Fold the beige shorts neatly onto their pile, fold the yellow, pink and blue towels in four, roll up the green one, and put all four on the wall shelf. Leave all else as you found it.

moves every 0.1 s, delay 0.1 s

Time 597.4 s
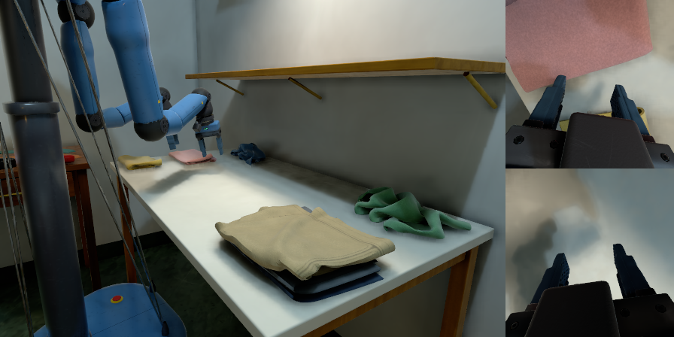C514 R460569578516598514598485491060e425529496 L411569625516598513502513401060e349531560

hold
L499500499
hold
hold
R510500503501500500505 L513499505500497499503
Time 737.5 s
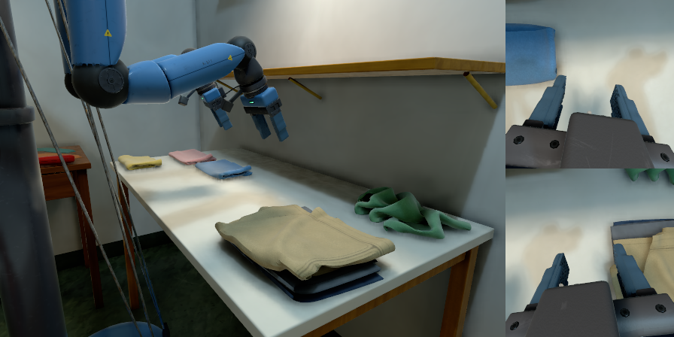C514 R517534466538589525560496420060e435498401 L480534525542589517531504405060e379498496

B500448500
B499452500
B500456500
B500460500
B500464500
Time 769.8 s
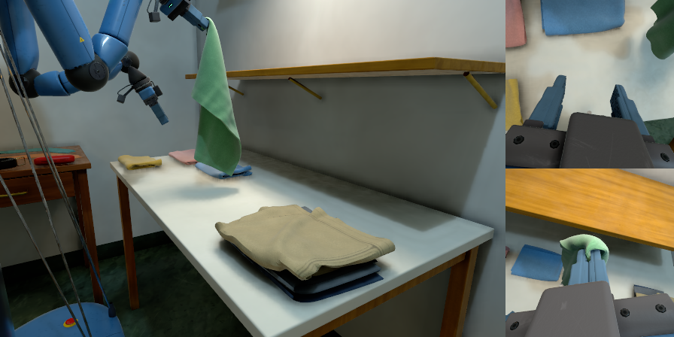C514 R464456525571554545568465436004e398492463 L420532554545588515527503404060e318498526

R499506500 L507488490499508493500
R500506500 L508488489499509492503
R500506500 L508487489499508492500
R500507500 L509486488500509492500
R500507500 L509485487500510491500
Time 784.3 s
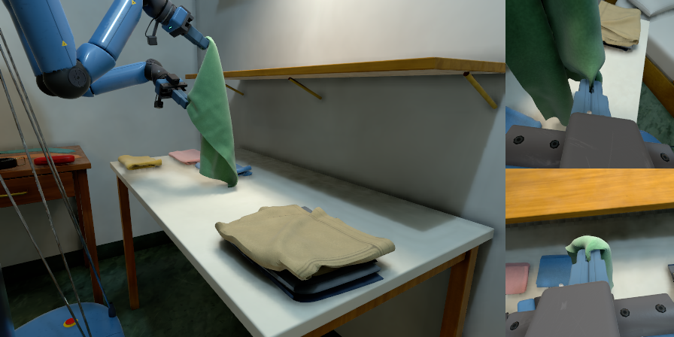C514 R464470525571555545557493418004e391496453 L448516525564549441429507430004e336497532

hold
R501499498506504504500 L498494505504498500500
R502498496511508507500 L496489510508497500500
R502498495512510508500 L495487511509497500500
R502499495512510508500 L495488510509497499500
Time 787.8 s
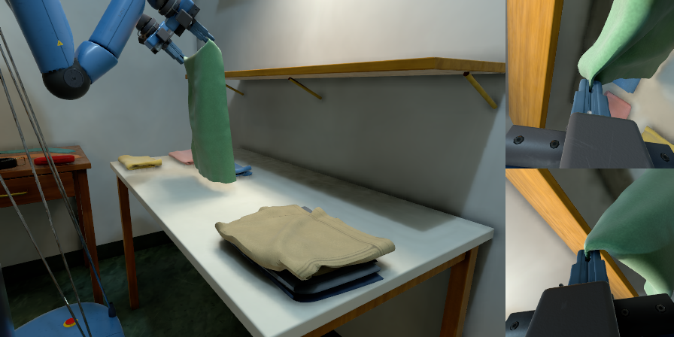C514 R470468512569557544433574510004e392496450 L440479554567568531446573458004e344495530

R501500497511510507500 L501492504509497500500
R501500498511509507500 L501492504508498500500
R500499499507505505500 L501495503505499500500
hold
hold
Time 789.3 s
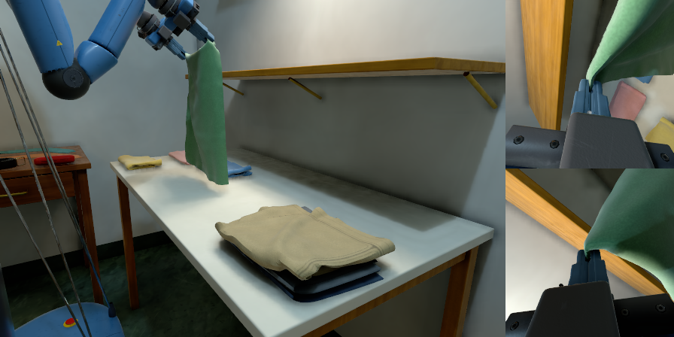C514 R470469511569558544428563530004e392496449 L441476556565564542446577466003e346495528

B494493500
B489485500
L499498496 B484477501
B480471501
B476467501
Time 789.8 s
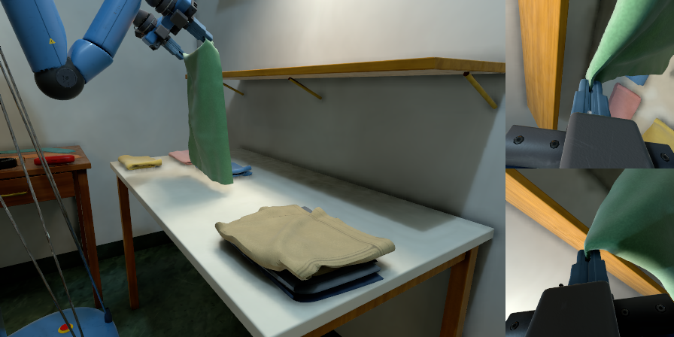C514 R469469505569558544428563530004e392496442 L440477550565564541446577465003e345495521

B474464500
B474464501
B476465501
B477468501
B480473501
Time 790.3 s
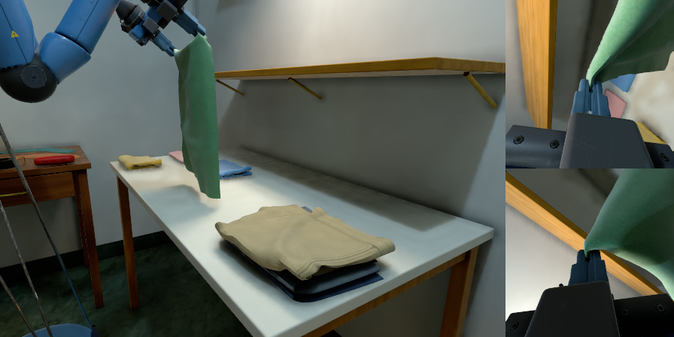C514 R468468480569557544428563530004e391496419 L439476525565564542447577466003e344495498

B485479500
B491486500
B496494500
hold
hold
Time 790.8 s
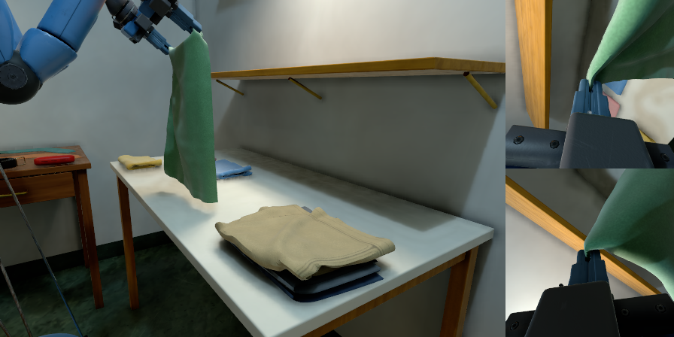C514 R467468467569557545428563530004e390496407 L438476512565563542447577466003e343495485

hold
L499499499500500500500
hold
hold
hold
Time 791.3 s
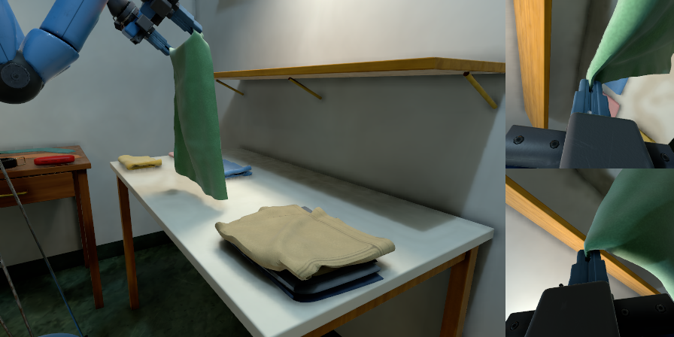C514 R467469468569558544428563530004e390496407 L438476514565564542446577465003e343495486

hold
hold
hold
hold
hold
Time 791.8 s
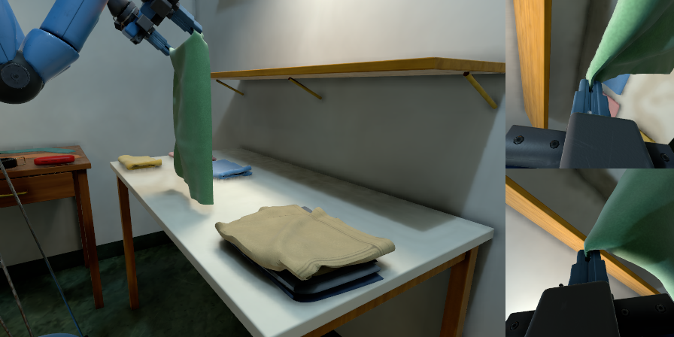C514 R467469469569558544428563530004e390496407 L438476514565564542446577465003e343495486

hold
hold
hold
hold
hold
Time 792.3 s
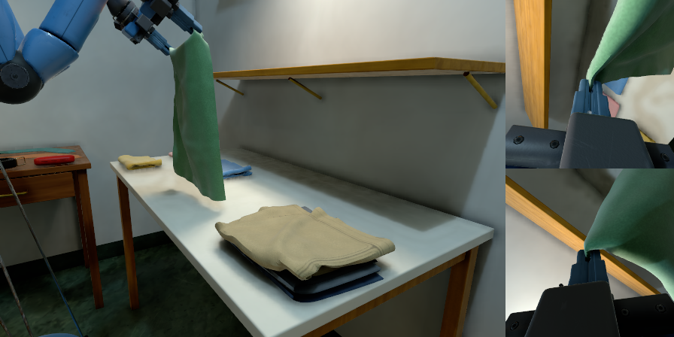C514 R467469468569558544428563530004e390496407 L438476514565564542446577465003e343495486

hold
hold
hold
hold
hold
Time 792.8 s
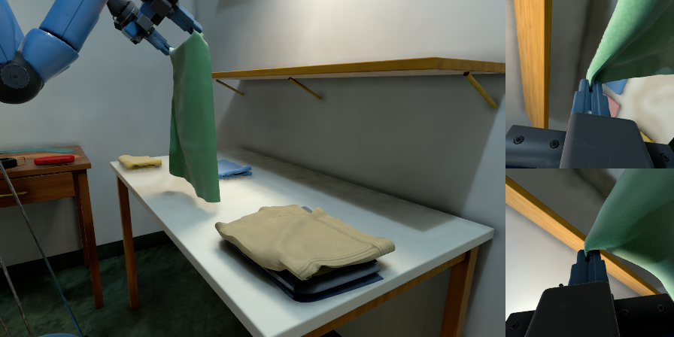C514 R467469468569558544428563530004e390496407 L438476514565564542446577465003e343495486

hold
hold
hold
hold
hold
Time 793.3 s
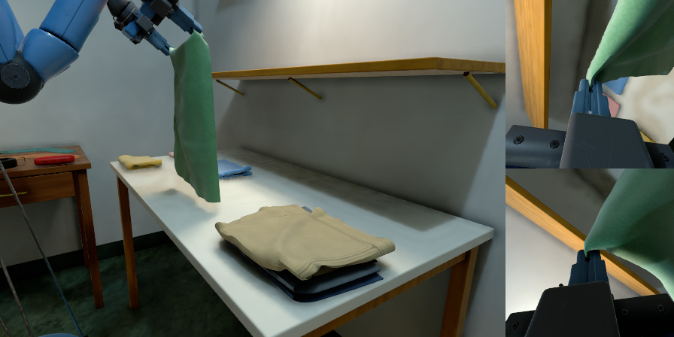C514 R467469469569558544428563530004e390496407 L438476514565564542446577465003e343495486

hold
hold
hold
hold
hold
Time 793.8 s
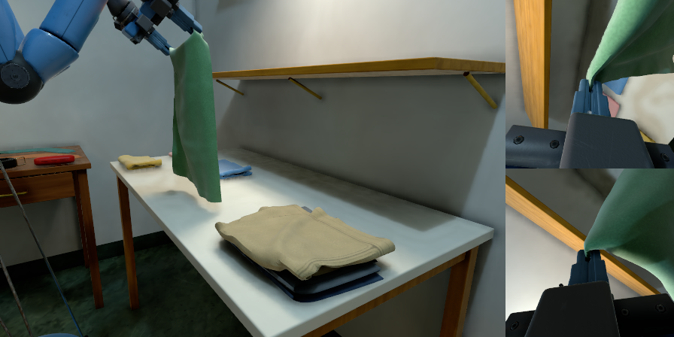C514 R467469469569558544428563530004e390496407 L438476514565564542446577465003e343495486

hold
hold
hold
hold
hold
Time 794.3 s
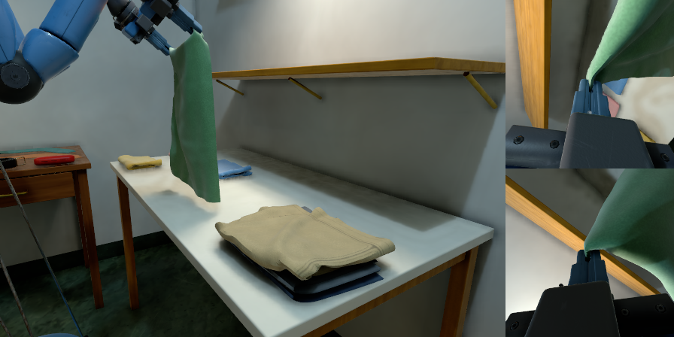C514 R467469469569558544428563530004e390496407 L438476514565564542446577465003e343495486

hold
hold
hold
hold
hold
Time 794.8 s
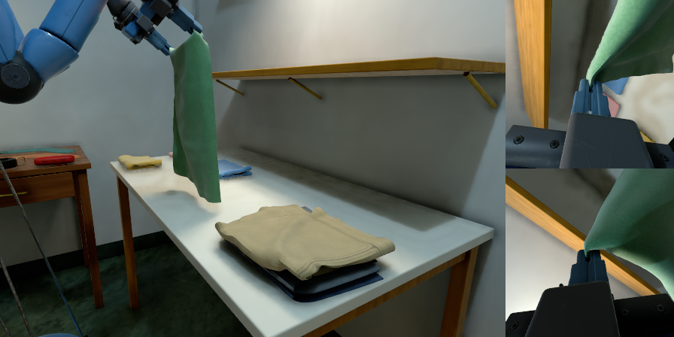C514 R467469469569558544428563530004e390496407 L438476514565564542446577465003e343495486

hold
hold
hold
hold
hold
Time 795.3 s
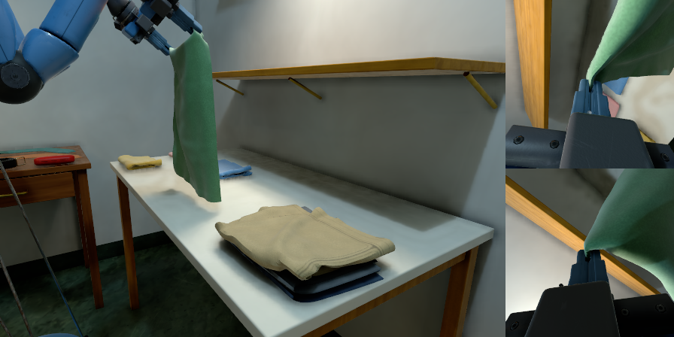C514 R467469469569558544428563530004e390496407 L438476514565564542446577465003e343495486

hold
hold
hold
hold
hold
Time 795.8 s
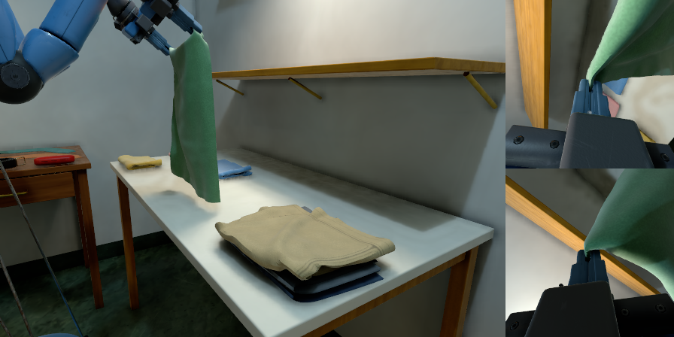C514 R467469469569558544428563530004e390496407 L438476514565564542446577465003e343495486

hold
hold
hold
hold
hold
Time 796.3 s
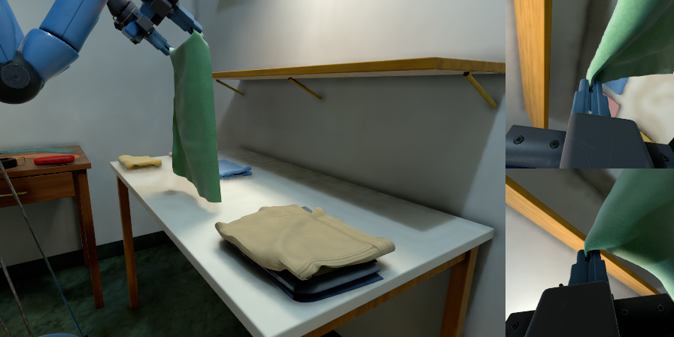C514 R467469469569558544428563530004e390496407 L438476514565564542446577465003e343495486

hold
hold
R498503494501501501500 L497503496
R496506489502502502500 L495506491
R495508486503503502500 L494507489
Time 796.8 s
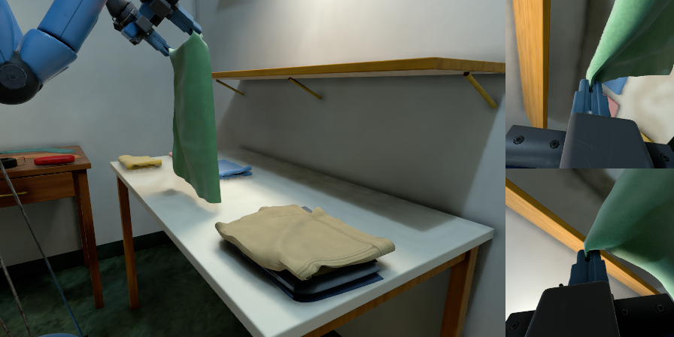C514 R467470467568558544428562531004e389496406 L437477513564564542446577465003e343495485

R496508486502503503500 L494508490500501500500
R497509487502503503500 L494508491
R498509489503503503500 L496508493
R498509491503504503500 L497509495
R499509494503504503500 L498509496
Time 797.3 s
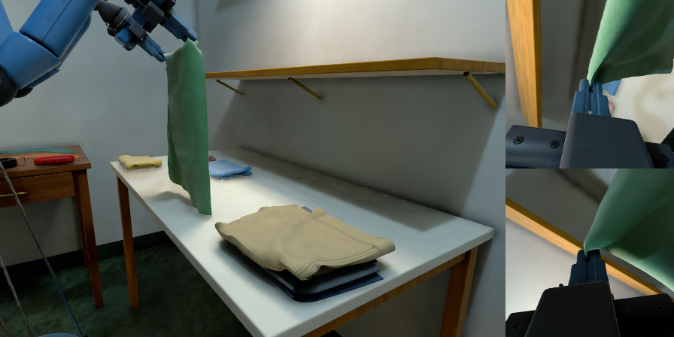C514 R465475460568559543427557538004e384498400 L435482508565564541446577465003e337496484

R501509497502503503500 L500508499500501501500
R502508501502503503500 L502507502
R505507505502503503500 L504507507499500501500
R508507508502503503500 L506508510
R510507511503502503500 L509507513
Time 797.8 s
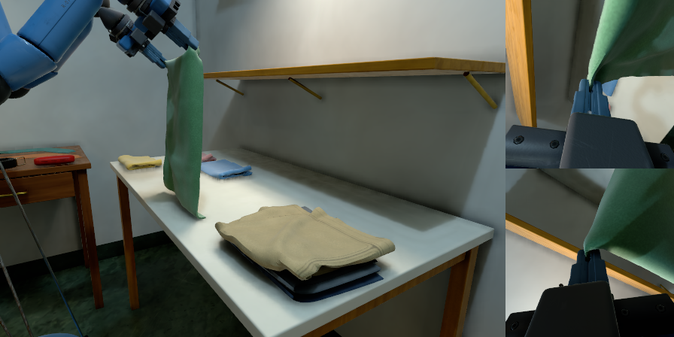C514 R466479460567561542426551544004e382498398 L435486509564565540445576465003e335497484

R511507512503502503500 L510507515500500501500
R512507512502503503500 L510507515
R513508512502503503500 L511508514499500501500
R512509511 L511509513
R511510511501501501500 L511509512
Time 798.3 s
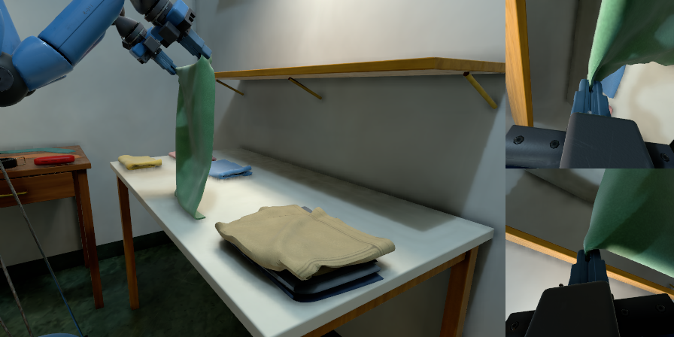C514 R472483466566563541426545549004e387497402 L441490516563567540444574464003e338496486

R511511511500501501500 L510510512500500501500
R511511510 L510511512
R511511510500500501500 L511512511
R512512511 L511513511500500501500
R513513511 L511513511
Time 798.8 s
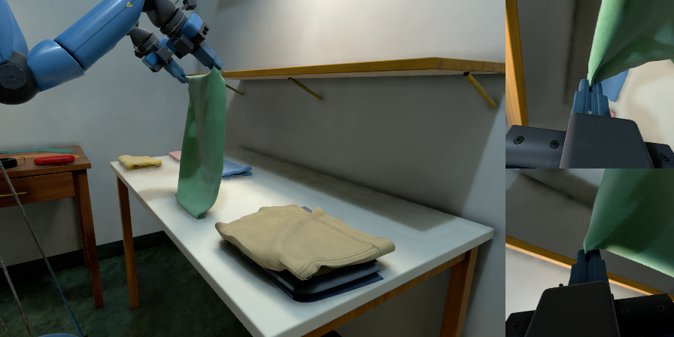C514 R479490473565564541425544550004e390496405 L448497523562568539443573463003e342495488

R512514510499500501500 L512513512
R512514510 L513514511499501500500
R513514511 L513514511499501501500
R513515510 L512514511
R513515510500500501500 L513515510
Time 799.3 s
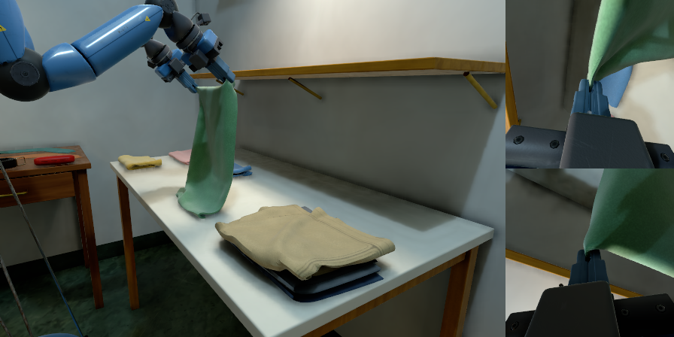C514 R487498479564565540425544549004e394495409 L455505530561569538441572463003e346494490

R514515510 L513516510500500500500
R514516510 L513516510
R513516510 L513516510
R513516509 L513516510500500501500
R513517509 L513516510
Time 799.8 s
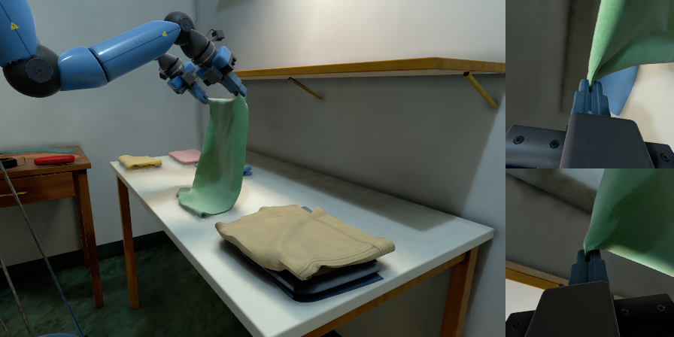C514 R494507485563566540424543549004e398493412 L462514535561570538441572463003e351492493

R512516509500500501500 L512517509
R511516508 L512516509
R511515508 L511515508
R511514508 L511514508
R511513507 L510514507
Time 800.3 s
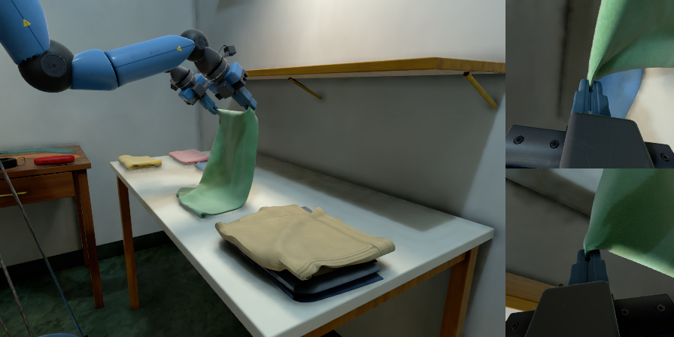C514 R501516490563567540424543549004e403491416 L469523540560570538441571463003e357489495

R509513506 L510512506
R508512506 L508511505499500501500
R505506504 L505506503
L501502501500500500500
R499499499
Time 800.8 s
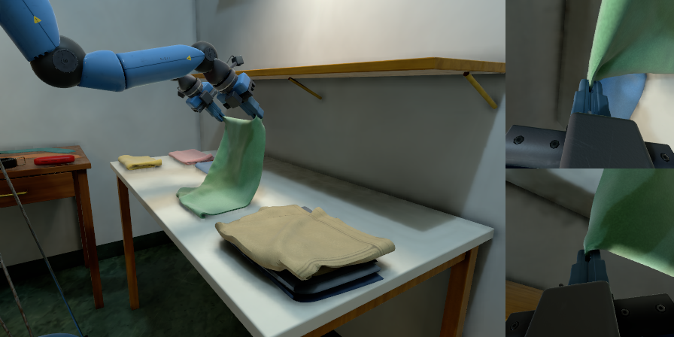C514 R506522493563567540424543549004e407489418 L474529543560571537440570462003e362486497

hold
hold
hold
hold
R501500500
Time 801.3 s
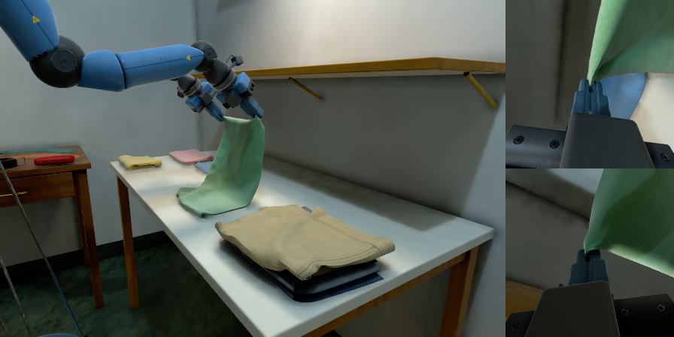C514 R505522492563567540424543549004e407489418 L473529543560571538440571462003e362486497

hold
hold
hold
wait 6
R499499499 L499499500
R498499499 L498499499 B501499500
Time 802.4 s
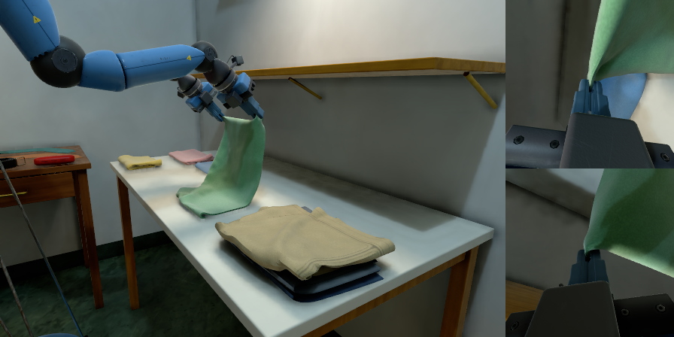C514 R506522492563567540424543549004e407489418 L473529543560571538440571462003e362486497

R497500499 L497500499 B503499500
R496500498 L496500498 B504499500
R496501498 L496500498 B505499500
R495500498 L495501498 B505499500
R494499498 L494500498 B506499500
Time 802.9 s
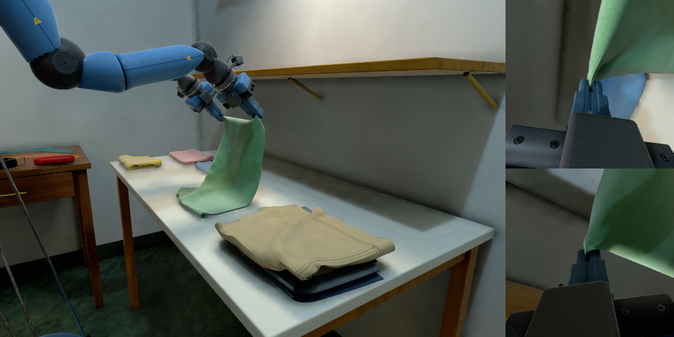C514 R506522492563567540424543549004e407490418 L473529543560571538440571462003e362487497

R493499497 L492499497 B507499500
R492500497 L491499497 B509499500
R491500496 L491500497 B509498500
R491500496 L492500497 B510498500
R491500496 L491501496 B511498500
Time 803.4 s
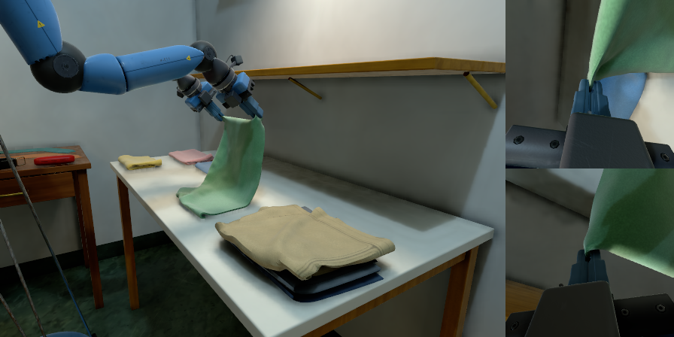C514 R505522492563567540424543549004e408492417 L473529543560571538441571462003e361489498

R489500496 L489500495 B512498500
R488500496 L488500495 B512497500
R488500495 L488500495 B512497500
R488499495 L487499495 B513498500
R486500494 L487499494 B514498500
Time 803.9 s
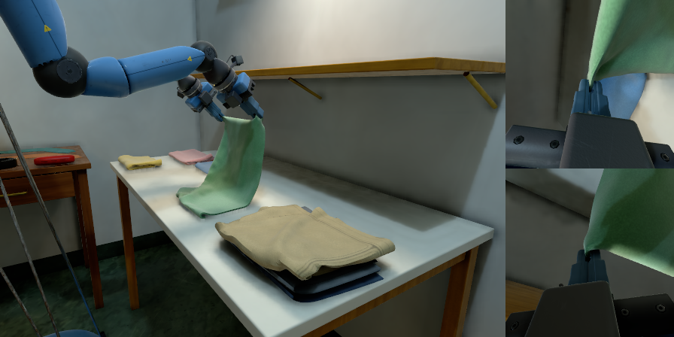C514 R506522492563567540424543549004e409494416 L473529543560571538440571462003e362492498

R486500494 L486500495 B515497500
R487500495 L486501495 B515497500
R486500495 L486500494 B516497500
R485501494499500501500 L486500494 B516497500
R485500494 L484500494 B516497500
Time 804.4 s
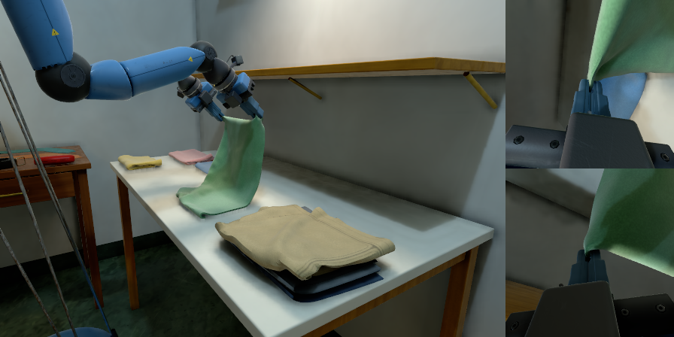C514 R506522492563567540424543549004e411496415 L473529543560571538440571462003e362495499

R484499494500500500500 L484500494 B516497500
R484499493 L484499494 B516497500
R484500493 L484500494 B517497500
R484500494 L485500494 B517497500
R485500494 L485500494 B517496500
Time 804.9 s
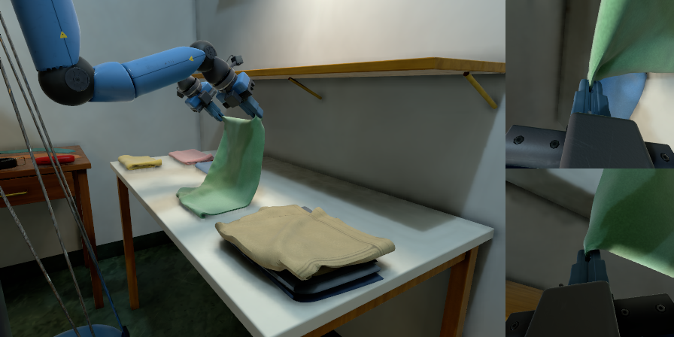C514 R505522492563567540424543548004e413497413 L473529543560571538440571462003e361497499

R485501494 L484500494 B516496500
R485500494 L484500494 B517497500
R484499493 L484500493 B517497500
R484499494 L484500494 B516497500
R485500494 L485499495 B516497500
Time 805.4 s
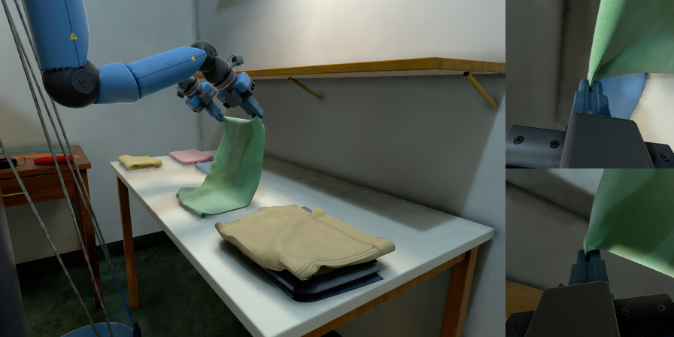C514 R506522492563567540424543548004e416498411 L473529543560571538440571462003e362498500

R485500494 L486499494 B516497500
R486500494 L486500494 B515497500
R486500494 L486500494 B514497500
R486500494 L486500494 B515497500
R486500495 L487500495 B514497500
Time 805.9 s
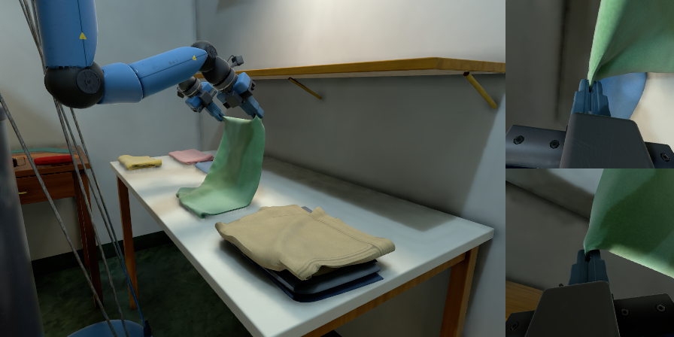C514 R505522492563567540424543548004e419498409 L473529543560571538440571462003e361498501

R488500496 L488500495 B513498500
R488500496 L488500495 B512498500
R489499495 L488500496 B512498500
R490499495 L489500496 B511497500
R490500496 L490499496 B511498500
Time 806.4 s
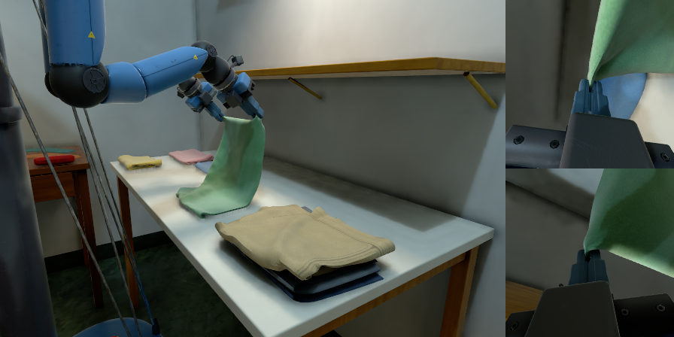C514 R506522492563567539424543548004e422498406 L473529543560571538440571462003e361498502

R491500496 L491499496 B510498500
R492500496 L492500497 B509498500
R492500497 L493500498 B508498500
R493499498 L493500497 B507499500
R494499498 L493500497 B506499500
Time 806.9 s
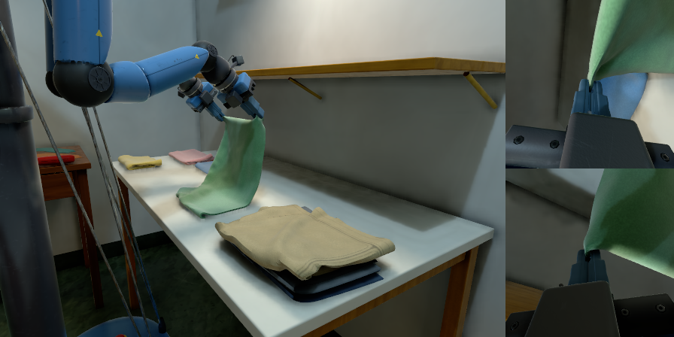C514 R506522492563567540424543548004e425497404 L474529543560571538440571462003e361497503

R494500498 L494499498 B505499500
R495500498 L496499498 B505499500
R497499498 L497500498
L498500499 B502500500
R499500500
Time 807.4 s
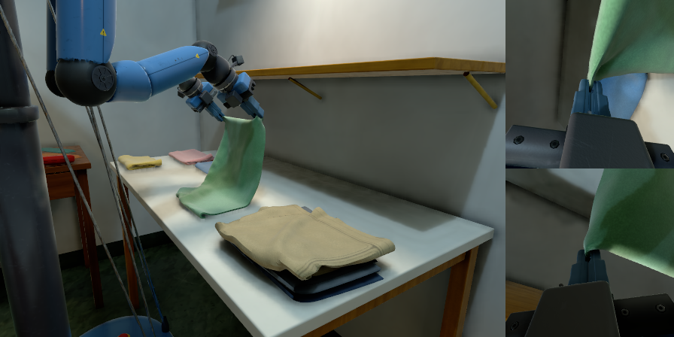C514 R506522492563567540424543548004e426497403 L474529543560571538440571462003e361497503

R498500500
L499500500
hold
hold
hold
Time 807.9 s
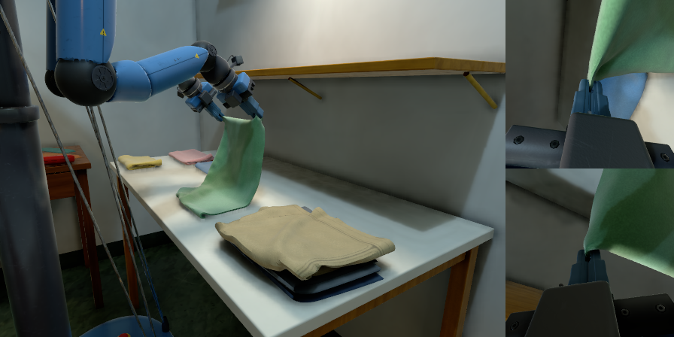C514 R505522493563567540424543548004e427497403 L473529543560571538440571462003e361497503

hold
R500499500
Re501504501 L500499500e501504500
Re501508502 Le501508500
R500499500e502512502 Le502512500
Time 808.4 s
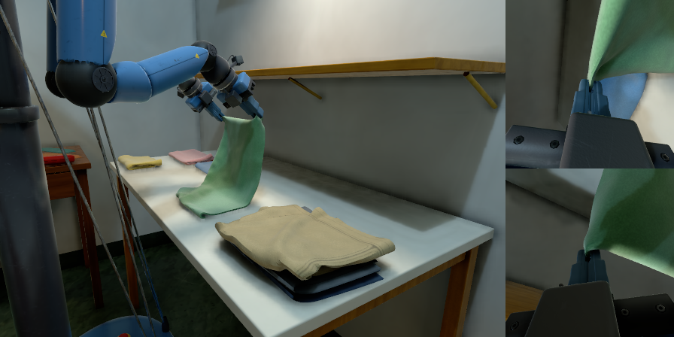C514 R506522493563567540424543548004e427498403 L473529543560571538440571462003e361497504

Re502515503 Le502515501
Re503518504 L500499500e503518501
Re503520505 Le504520501
Re504521506 Le505521501
Re504521506 Le506521501
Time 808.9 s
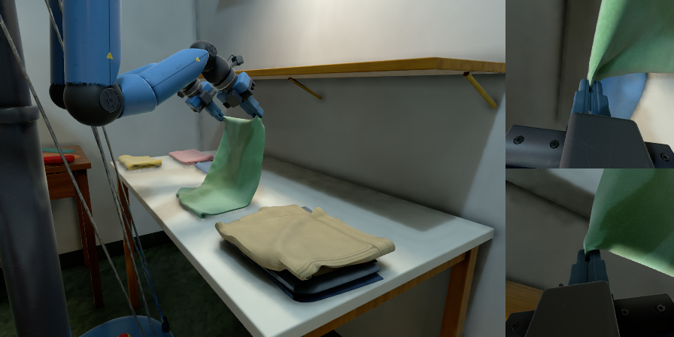C514 R506522493563567540424543548004e428506405 L473529543560571538440571462003e362506504

Re504521507 Le507521502
R500500500e505520507 Le507520502
Re504517507 L500500500e506517501
R500500500e504514506 Le506514501
R500500500e503512505 L500500500e505512501
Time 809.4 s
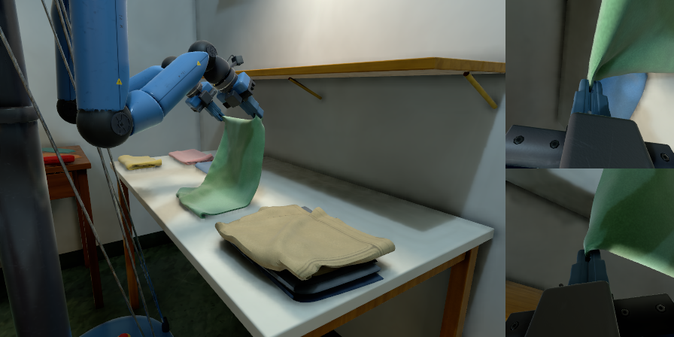C514 R506522493563567540424543548004e430517408 L473529543560571538440571462003e366517505

Re502508503 L500501500e503508501
Le501504500
L500500500
hold
hold
hold
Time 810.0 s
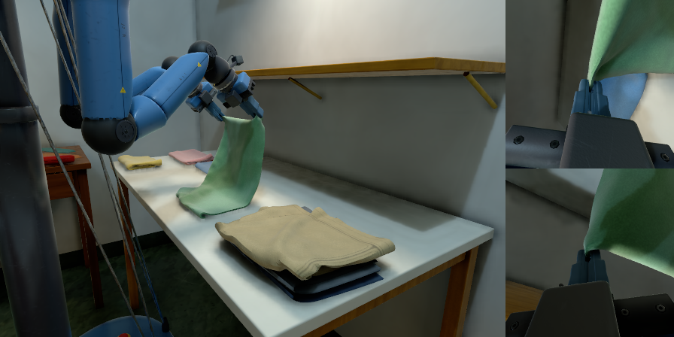C514 R506522493563567540424543548004e431521410 L473529543560571538440571462003e367520505

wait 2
R501504500 L501504501
R503509501 L503508501
R505511501500501501500 L505510501500500501500
R505512502 L506511502
R506512503501501501500 L506512503499500501500
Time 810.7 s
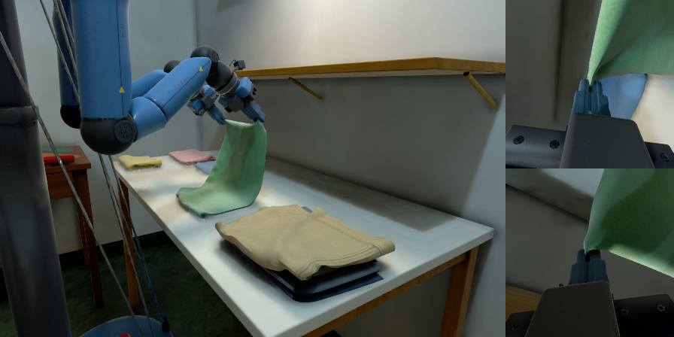C514 R507525493563567539424543549004e431521410 L475532544559571538440570462003e368520505

R507513503 L507512503
R507514503501500501500 L508512503
R508515503 L508513503500500501500
R509515504500501501500 L509514504
R510515504500501502500 L510515505499500501500
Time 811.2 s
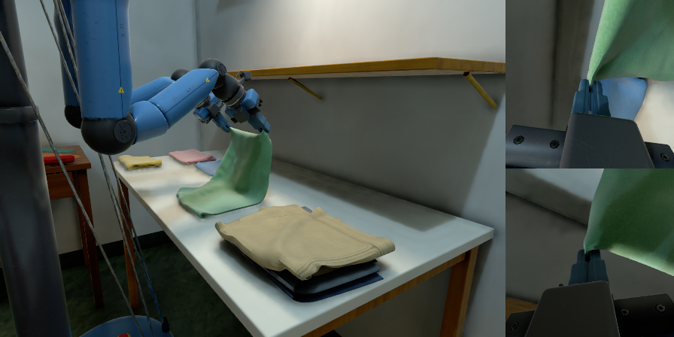C514 R511533495562568539424541550004e431521410 L479540546558572537439569461003e370521506

R511515505501501502500 L511515505499500501500
R512516505 L512515505500500502500
R513517506501501501500 L512515506
R514517506 L513515506499501501500
R514517506500501502500 L514515506499501501500
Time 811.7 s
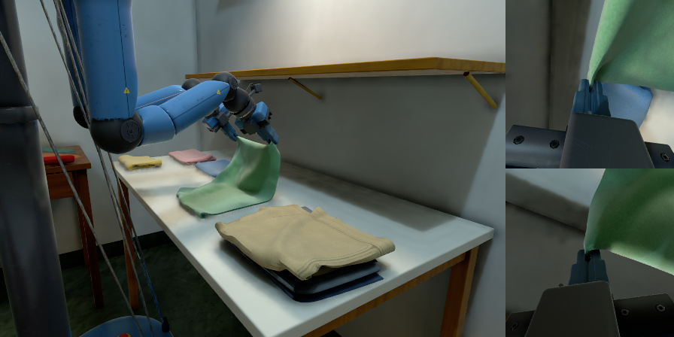C514 R518542498561569539423539551004e433521414 L486548549557574537438568461003e376521507

R515517507500502503500 L515515507499500502500
R517517509500502503500 L515516508498500503500
R519518509500502503500 L517516509498500503500
R520517509500501503500 L518515509498500503500
R521516510499501504500 L519515509
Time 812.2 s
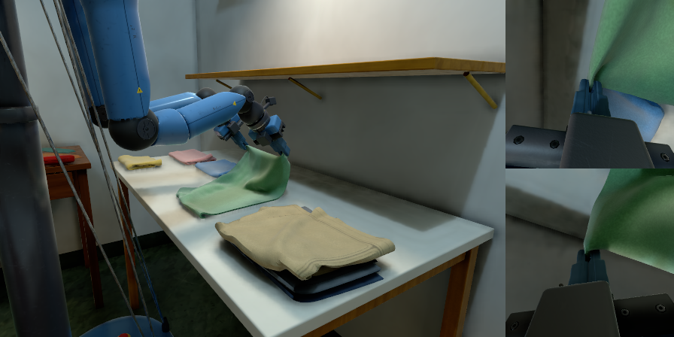C514 R528552502559572537423535554004e439521421 L495557553554577534435564459003e386521510

R522516510499502504500 L519514510499500502500
R521515511500502503500 L519513510498500503500
R521514511500501503500 L519512510498500503500
R521513510500501503500 L518511510498500503500
R520512510499502503500 L517510510498500503500
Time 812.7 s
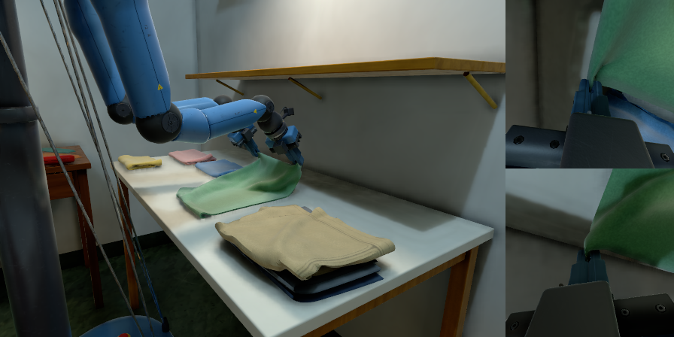C514 R540561508555576535422531555004e449519431 L505565558550580532432559457003e399518514

R518511510499502504500 L516508509498500503500
R518509509499501504500 L515507508498500503500
R518509509499501504500 L515507508498500503500
R517509509499502504500 L514507508498500503500
R516508509500502503500 L514506509498500503500
